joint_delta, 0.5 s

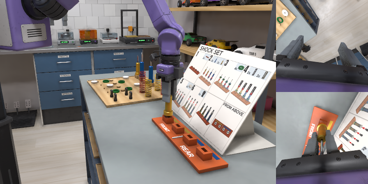R joints 147 42 -64 103 37 -35 18, 184 -653 929, 0 0 -100, 97 -24 0, 23. L joints 155 13 23 102 -4 -72 49, 490 165 1153, 0 0 -100, 0 100 0, 94. Torso joints 837. Base. Camera -593 -950 1220, 83 45 -31, 48 -88 0

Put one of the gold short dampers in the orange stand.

R492513509493498509497477 B500500500
